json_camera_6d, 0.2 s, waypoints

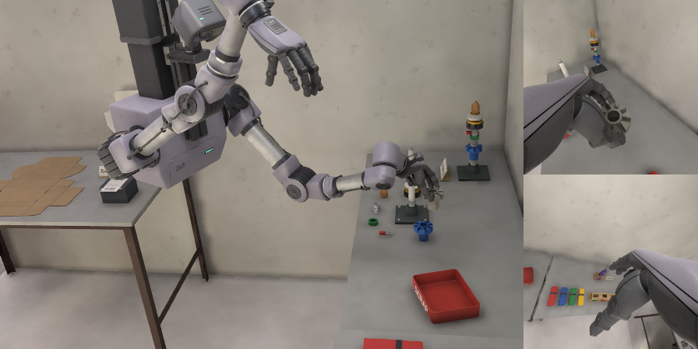R 61 -182 1188, 13 89 44, 76 20 -62, 96, tips 15 -12 123, 26 105 124, 5 106 125, -16 106 122, -40 102 103. L 522 51 1815, 56 81 17, -40 45 -80, 57, tips 15 -9 125, 24 -81 125, 5 -81 125, -12 -43 56, -28 -41 51. Base. Camera 1912, -13 -89 -44
{"right": {"position": [0.061, -0.182, 1.188], "rotation": [0.636, -0.414, 0.651, 0.761, 0.198, -0.618], "gripper": 0.096, "thumb": [0.015, -0.012, 0.123], "index": [0.026, 0.105, 0.124], "middle": [0.005, 0.106, 0.125], "ring": [-0.016, 0.106, 0.122], "little": [-0.040, 0.102, 0.103]}, "left": {"position": [0.522, 0.051, 1.815], "rotation": [0.721, -0.380, -0.580, -0.402, 0.453, -0.796], "gripper": 0.057, "thumb": [0.015, -0.009, 0.125], "index": [0.024, -0.081, 0.125], "middle": [0.005, -0.081, 0.125], "ring": [-0.012, -0.043, 0.056], "little": [-0.028, -0.041, 0.051]}, "base": [0.000, 0.000, 0.000]}

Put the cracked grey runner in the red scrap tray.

{"right": {"position": [0.061, -0.182, 1.189], "rotation": [0.636, -0.414, 0.651, 0.761, 0.198, -0.618], "gripper": 0.096, "thumb": [0.015, -0.012, 0.123], "index": [0.026, 0.105, 0.124], "middle": [0.005, 0.106, 0.125], "ring": [-0.016, 0.106, 0.122], "little": [-0.040, 0.102, 0.103]}, "left": {"position": [0.521, 0.051, 1.816], "rotation": [0.722, -0.379, -0.580, -0.401, 0.453, -0.796], "gripper": 0.042, "thumb": [0.015, -0.025, 0.123], "index": [0.023, -0.073, 0.125], "middle": [0.005, -0.074, 0.124], "ring": [-0.012, -0.043, 0.056], "little": [-0.027, -0.040, 0.051]}, "base": [0.039, -0.027, 0.000]}
